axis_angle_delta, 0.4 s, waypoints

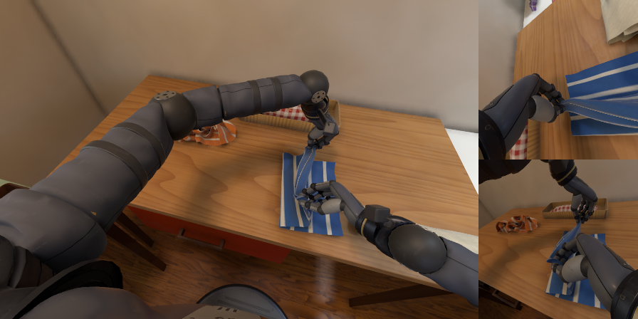R 393 -76 937, 0 75 -66, 100 5 5, 1, tips 17 42 122, 20 59 125, 4 58 124, -13 54 121, -27 55 109. L 594 -90 929, 0 21 -98, -41 89 19, 0, tips 15 -41 123, 20 -56 125, 4 -55 125, -12 -51 122, -28 -53 110. Base. Head 15 52. Camera 123 19 1407, 60 16 -79, 26 -97 0

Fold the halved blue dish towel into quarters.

right position: -0.4 4.1 1.2; rotation: -0.98 0.12 -0.12 8.1; gripper: 0.0; thumb: 0.1 2.0 -1.0; index: 0.0 -1.5 -0.6; middle: 0.1 -0.6 -0.3; ring: 0.0 0.0 0.0; little: 0.0 0.0 0.0
left position: -0.1 3.4 2.2; rotation: -0.79 0.09 -0.61 3.0; gripper: 0.0; thumb: 0.3 -2.5 -1.2; index: 0.0 1.4 -0.6; middle: 0.0 0.6 -0.3; ring: 0.0 0.0 0.0; little: 0.0 0.0 0.0
base: 0.0 0.0 0.0
